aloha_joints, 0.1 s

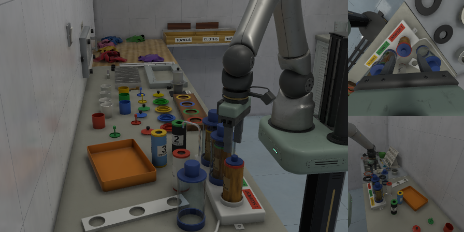R joints -28 18 21 111 -8 52 -90, 356 324 219, 0 0 -100, 61 79 0, 58. Torso joints 580. Base. Camera 635 1209 660, -12 -92 -37, -99 13 0
[-0.491, 0.310, 0.360, 1.940, -0.137, 0.913, -1.563, 0.53, 0.580, 0.000, 0.000, 0.000]

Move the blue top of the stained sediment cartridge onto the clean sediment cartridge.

[-0.503, 0.338, 0.358, 1.995, -0.155, 0.836, -1.538, 0.53, 0.580, 0.000, 0.000, 0.000]
